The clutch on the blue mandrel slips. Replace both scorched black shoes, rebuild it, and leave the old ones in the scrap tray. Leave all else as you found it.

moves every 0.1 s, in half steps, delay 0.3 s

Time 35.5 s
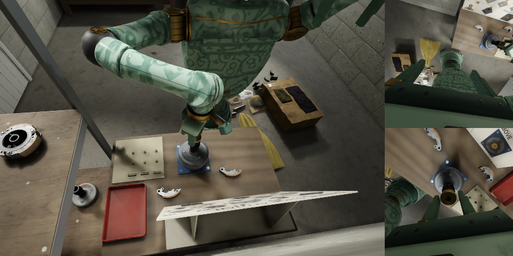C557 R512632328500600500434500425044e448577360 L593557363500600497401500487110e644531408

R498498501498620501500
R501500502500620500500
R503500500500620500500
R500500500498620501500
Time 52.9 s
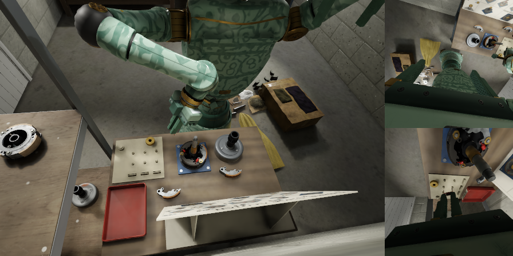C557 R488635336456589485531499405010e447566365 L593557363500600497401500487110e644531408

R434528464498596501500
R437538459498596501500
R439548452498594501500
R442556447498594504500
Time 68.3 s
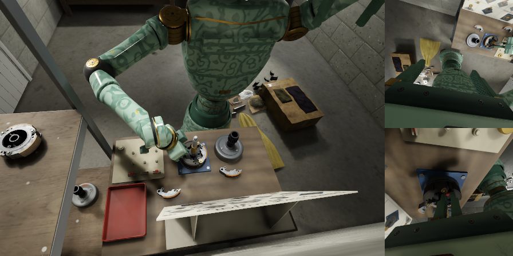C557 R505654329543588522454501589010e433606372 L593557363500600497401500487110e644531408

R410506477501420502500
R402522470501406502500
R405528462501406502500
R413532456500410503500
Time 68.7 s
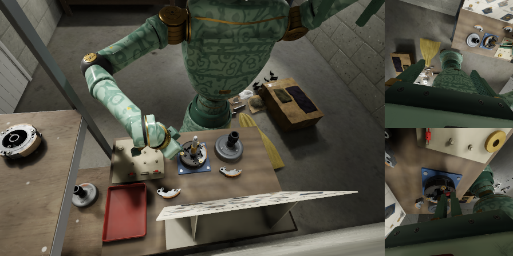C557 R494649327536588532432501573010e435600368 L593557364500600497401500487110e644531408

R423530452500420503500
R442526460500438503500
R460520471498456501500
R477512482498472501500
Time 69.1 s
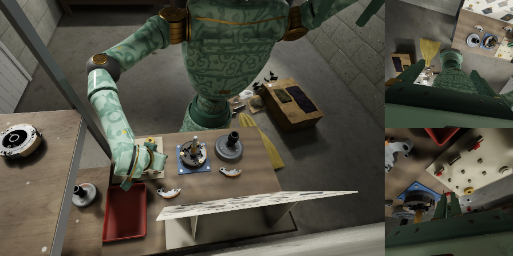C557 R476655319509588547402501518010e447595359 L593557363500600497401500487110e644531408

R485506489498484501500
R493504495498492501500
R499502498
hold
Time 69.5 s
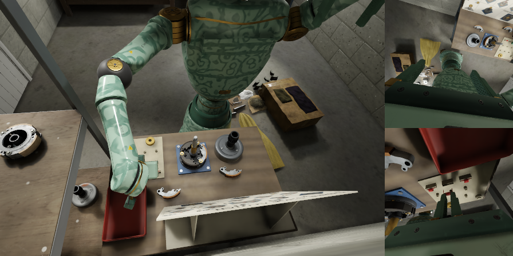C557 R469659313495588547401501489010e453594355 L593557363500600497401500487110e644531408

hold
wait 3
R502504499
R505510496499502498500
R505512496
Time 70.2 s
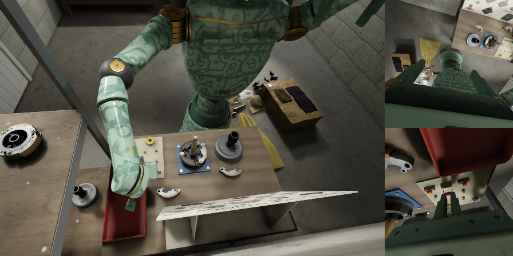C557 R468659312494588546401500487010e454594355 L593557363500600497401500487110e644531408

R502508499
hold
R498500501
hold
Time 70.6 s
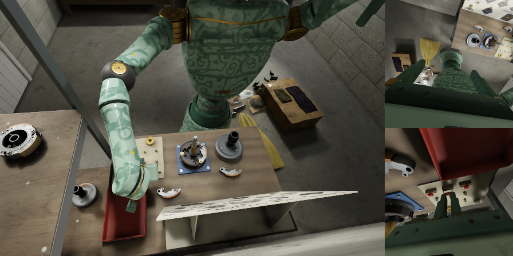C557 R469662312495589546401501488010e455596355 L593557363500600497401500487110e644531408

hold
R500506500
R500510500500500500515
R501508502500500500507
hold
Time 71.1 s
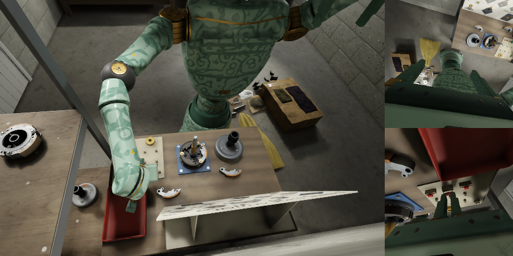C557 R469662312495589546401501488010e455596355 L593557363500600497401500487110e644531408

hold
hold
hold
R501482502499496498500
R506464508496490498500
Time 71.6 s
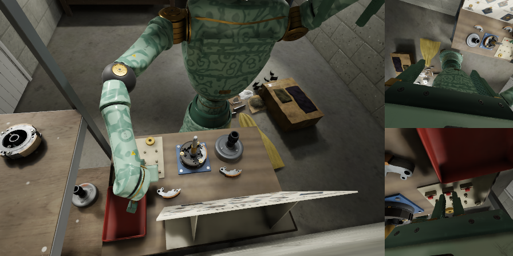C557 R469663312495589546401501488017e455597355 L593557363500600497401500487110e644531408

R524458522487472497500
R545462535481450495504
R563466544475430489500
R574472545473420483500
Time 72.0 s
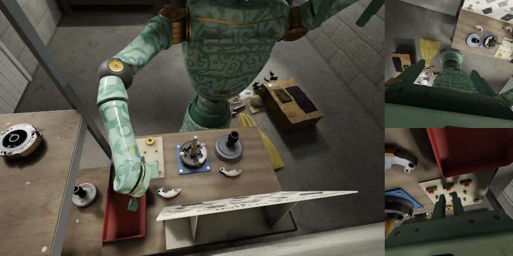C557 R471658313492590542402501479017e450593357 L593557363500600497401500487110e644531408

R580482540474418478500
R581492534477418475500
R576502525482426476500
R567508517488436476500
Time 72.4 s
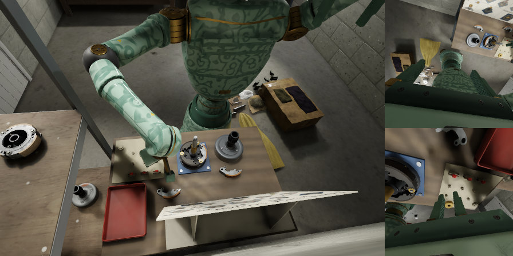C557 R485652322485597517427500432021e442588363 L593557363500600497401500487110e644531408

R553510510493452482500
R538508508496466485500
R524506503498480491500
R513504503500490494500
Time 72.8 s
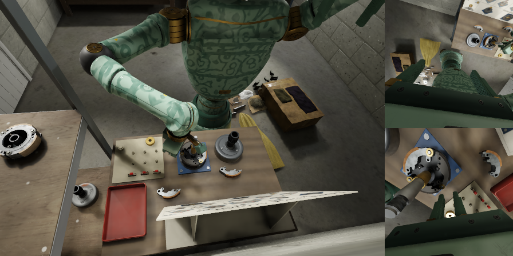C557 R498653326496600501465500406021e440590364 L593557363500600497401500487110e644531408

R506502500500496497500
hold
hold
hold
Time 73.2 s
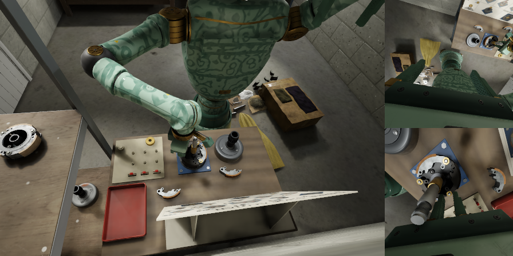C557 R502655327500600500474500403021e440591364 L593557363500600497401500487110e644531408

hold
R502508499499500498500
R500516497
R499516498499500498500
R500512500
hold
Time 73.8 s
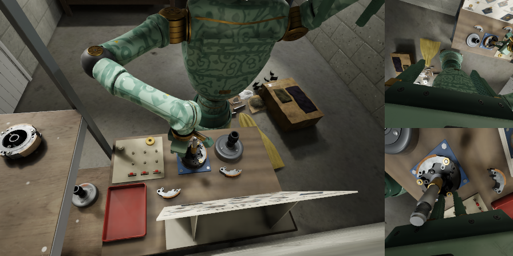C557 R502656326501600500474500403021e440592364 L593557363500600497401500487110e644531408

hold
R501500502500500500479
hold
hold
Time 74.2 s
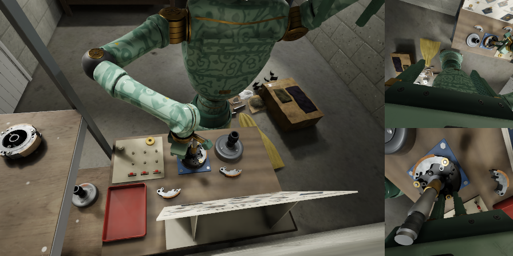C557 R502658326501600500474500403021e440593364 L593557363500600497401500487110e644531408

hold
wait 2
R498492501
R498484501
R496472501499504498500
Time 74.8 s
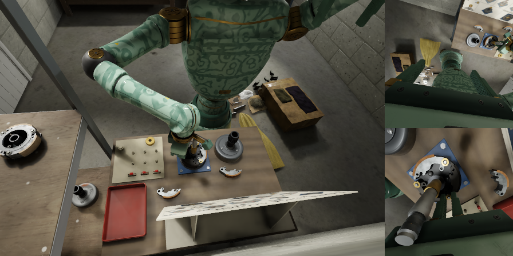C557 R502658326501600499474500403013e440593364 L593557363500600497401500487110e644531408

R491470505500512500500
R471482512500534500500
R449500517501558502500
R430518522501576502500
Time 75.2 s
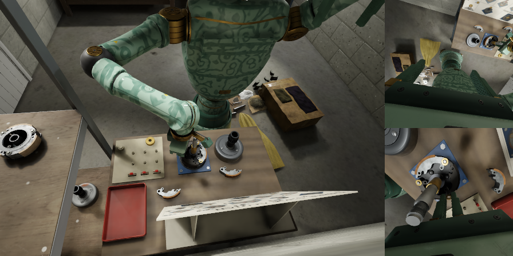C557 R501653327501600499471500404013e439591365 L593557363500600497401500487110e644531408

R427528525501584502500
R430534525498580501500
R437534522500570503500
R453528516501552502500
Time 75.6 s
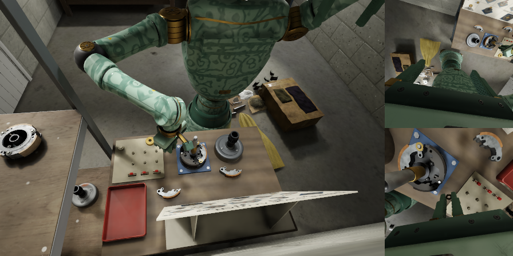C557 R488656330501600500428501430013e430594374 L593557363500600497401500487110e644531408

R469520510500536500500
R482512507500522500500
R490506506500512500500
R494502502
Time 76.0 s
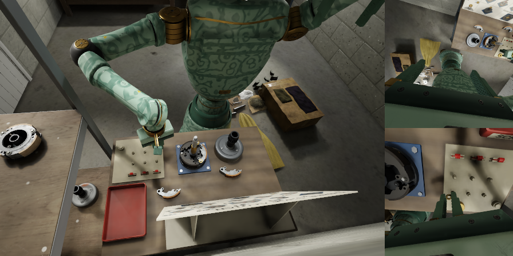C557 R478662333500600500407500463013e424597381 L593557363500600497401500487110e644531408

hold
hold
hold
hold
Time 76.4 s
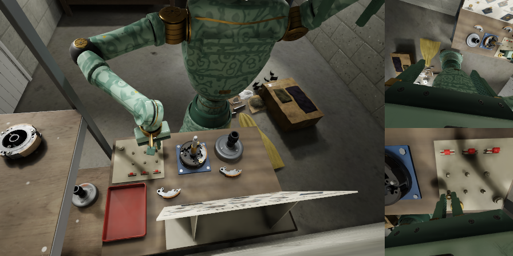C557 R477663334500600500405500469013e423597383 L593557363500600497401500487110e644531408

R502508499
R502514496
R500516497499500498500
R500512500
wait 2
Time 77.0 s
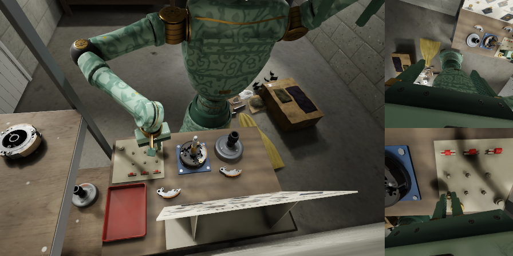C557 R477665333501600500405500468013e424598382 L593557363500600497401500487110e644531408

hold
R500502500500500500514
R500502500500500500508
hold
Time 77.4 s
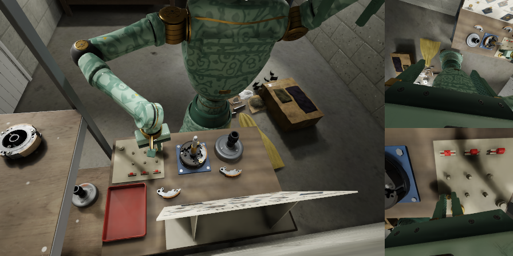C557 R477666333501600499405501469013e424599382 L593557363500600497401500487110e644531408

hold
R500496503500502500500
R504482505500504500500
R511468509500510500500
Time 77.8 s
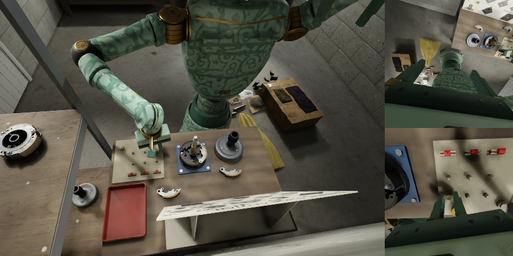C557 R477667333501600499405501469021e424599382 L593557363500600497401500487110e644531408

R532460528500526500500
R556462547500546500500
R579462557500564500500e517490473
R593462555500576500500e534494453
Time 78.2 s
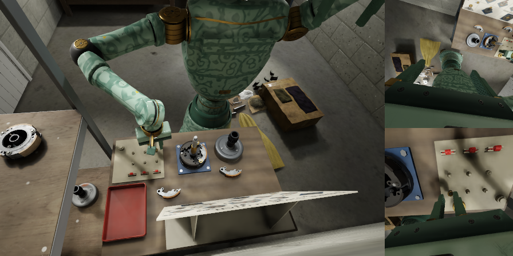C557 R480661336501600499403501478021e424597382 L593557363500600497401500487110e644531408

R605466537501584502500
R609476515501586502500
R599492484500574500500
R580504464502558499500
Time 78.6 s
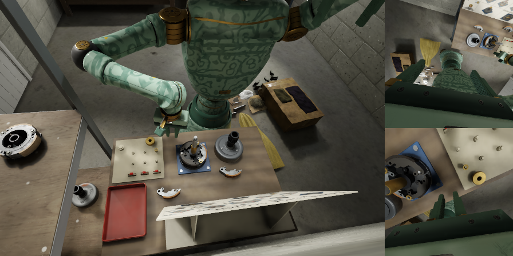C557 R497654346500600499404500528021e430597374 L593557363500600497401500487110e644531408

R553508461500538497500
R530508467499522498500
R516506479499512498500
R510504487500506500500
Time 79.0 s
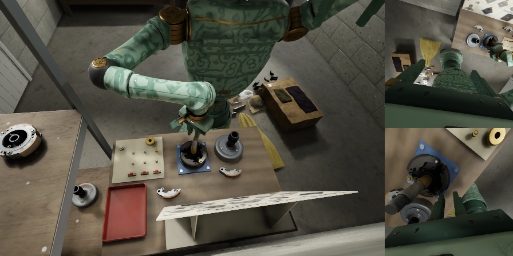C557 R514653341500600501425499566021e445600361 L593557363500600497401500487110e644531408

hold
hold
hold
hold
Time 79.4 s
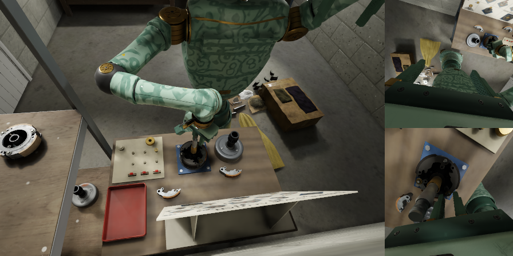C557 R517655338500600501429500570021e447601359 L593557363500600497401500487110e644531408

hold
R500508500499502498500
R497516500
R497518500
R498512501
R501506502
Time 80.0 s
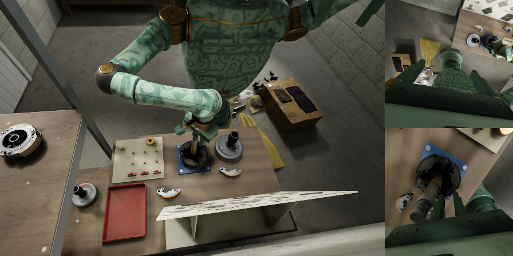C557 R517656338501600500429500571021e447602359 L593557363500600497401500487110e644531408

hold
hold
R498498501500500500479
hold
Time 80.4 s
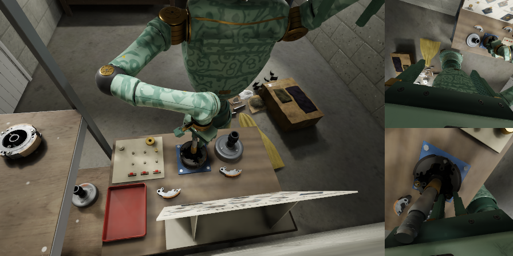C557 R516658338501600500429501571021e447603360 L593557363500600497401500487110e644531408

hold
hold
hold
hold
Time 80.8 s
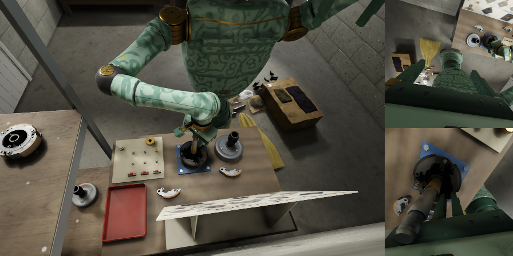C557 R516658338501600500429501571013e447603360 L593557363500600497401500487110e644531408

R500492500
R498482501500502500500
R495464504
R486452509500504500500
R457438520500510500500
R425430529500520500500
R396444522500530500500
